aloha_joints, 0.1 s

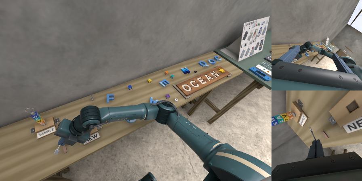R joints 68 12 -69 89 -114 64 108, 508 120 70, 25 61 -75, -52 -57 -64, 2. L joints 21 53 23 130 -59 66 5, 352 203 339, 37 -93 -7, -85 -37 38, 110. Torso joints 288. Base. Camera 218 28 632, 46 -44 -77, -61 -79 9
[0.374, 0.925, 0.396, 2.270, -1.038, 1.144, 0.085, 1.00, 1.191, 0.208, -1.199, 1.551, -1.990, 1.111, 1.879, 0.02, 0.288, 0.000, 0.000, 0.000]

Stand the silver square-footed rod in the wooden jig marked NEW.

[0.374, 0.925, 0.396, 2.270, -1.038, 1.144, 0.085, 1.00, 1.187, 0.272, -1.205, 1.612, -1.977, 1.068, 1.707, 0.00, 0.288, 0.000, 0.000, 0.000]
